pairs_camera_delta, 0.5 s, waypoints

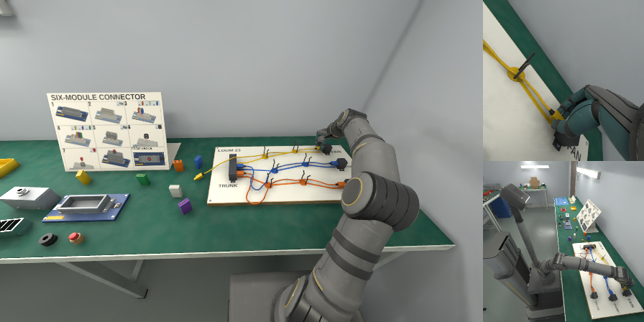R 348 -62 717, 11 72 68, -8 -68 73, 11, tips 13 27 104, 17 50 106, 3 51 105. Base. Camera 475, 0 -75 -66

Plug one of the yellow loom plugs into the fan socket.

position x=+5 y=+2 z=-1 rotation rx=+3.0 ry=+0.4 rz=+0.3 grip=-10 thumb thumb_x=+0 thumb_y=+19 thumb_z=-7 index index_x=-1 index_y=-15 index_z=-6 middle middle_x=+0 middle_y=-8 middle_z=-3 | base forward=+0 left=-1 turn_left=+0.0
